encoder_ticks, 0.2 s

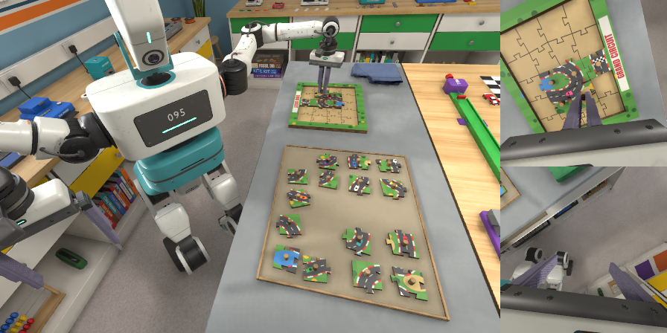R joints -7 126 28 116 130 -89 37, 341 -319 195, 0 0 -100, 0 -100 0, 128. L joints 85 135 -82 93 -86 94 -105, 54 687 43, 1 0 -100, -89 -45 0, 10. Torso joints 195. Base. Camera 726 -144 628, -60 36 -71, 58 81 -8
1967,3485,2363,3364,3527,1036,2465,128,3021,3589,1111,3106,1067,3119,851,10,195,0,0,2048

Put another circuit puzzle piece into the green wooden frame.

1967,3485,2363,3364,3527,1036,2465,128,3021,3589,1104,3107,1066,3113,864,0,195,0,0,2048
